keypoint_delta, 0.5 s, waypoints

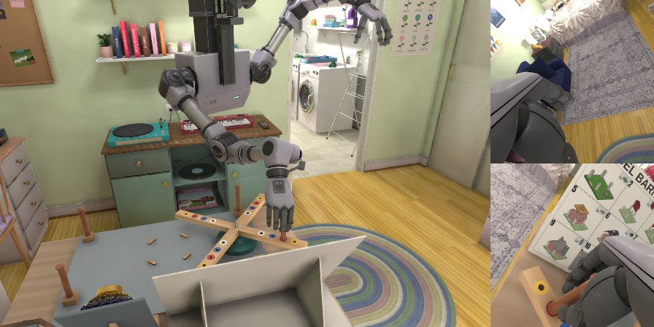R 99 564 791, -3 100 -4, 7 -4 -100, 13, tips 15 32 124, 22 60 125, 5 60 124, -11 55 122, -30 56 110. L 477 111 1345, 0 100 0, -61 0 79, 96, tips 15 12 123, 26 -105 124, 5 -106 125, -16 -106 122, -40 -102 103. Base. Camera 678, -1 42 91, 100 3 0

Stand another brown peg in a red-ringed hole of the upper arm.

R498451501500502516503499477t500489500i501511500m500512501r499515500l498512500 L500500500 B500500500
